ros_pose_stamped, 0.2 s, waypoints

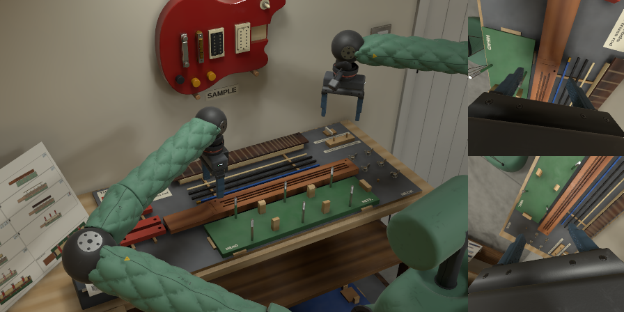R 682 -177 293, -1 0 -100, 67 74 0, 86. L 736 207 132, 0 0 -100, 100 -1 0, 86. Base. Camera -477 721 1150, 74 -35 -57, -44 -90 -1
right_pose: {position: {x: 0.6822, y: -0.1773, z: 0.2931}, orientation: {x: -0.358, y: -0.934, z: 0.001, w: 0.003}}
right_gripper: {position: 0.0860}
left_pose: {position: {x: 0.7356, y: 0.2074, z: 0.1324}, orientation: {x: -0.709, y: -0.705, z: 0.001, w: 0.001}}
left_gripper: {position: 0.0860}
base: {forward: 0.0000, left: 0.0000, turn_left: 0.000}

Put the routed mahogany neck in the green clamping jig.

right_pose: {position: {x: 0.7046, y: -0.2057, z: 0.2425}, orientation: {x: -0.503, y: -0.864, z: -0.003, w: 0.001}}
left_pose: {position: {x: 0.7408, y: 0.2056, z: 0.0887}, orientation: {x: -0.709, y: -0.705, z: -0.001, w: -0.001}}
